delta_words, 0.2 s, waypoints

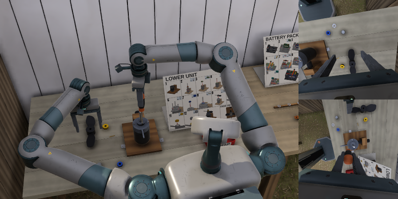R -71 1101 1111, 0 100 0, 11 0 99, 29. L -327 1260 1100, 0 100 0, -98 0 -18, 98. Camera 2287, -2 70 71, 100 3 0

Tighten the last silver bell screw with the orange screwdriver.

R right 13 away 7 ccw 36 close 28 L right 0
